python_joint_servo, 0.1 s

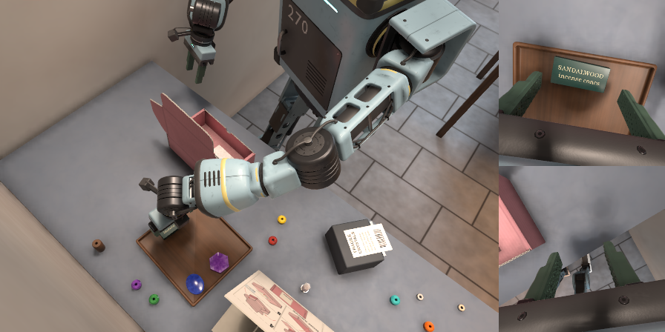R joints 30 37 -38 134 38 -111 56, 333 -203 141, 24 1 -97, 1 -100 -1, 55. L joints 87 20 -110 49 107 -60 -53, 588 193 64, 4 -17 -98, -98 -20 0, 99. Torso joints 517. Base. Camera 659 577 976, -32 -41 -86, -86 50 8
right.servo_j([0.521, 0.649, -0.659, 2.339, 0.657, -1.943, 0.975])
right.gripper.move(0.055)
left.servo_j([1.523, 0.350, -1.923, 0.861, 1.867, -1.039, -0.928])
left.gripper.move(0.099)
torso.move(0.517)
base.move(0.000, 0.000, 0.000)

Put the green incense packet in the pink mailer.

right.servo_j([0.523, 0.647, -0.660, 2.341, 0.656, -1.946, 0.977])
left.servo_j([1.456, 0.289, -1.900, 0.744, 1.864, -1.022, -0.971])
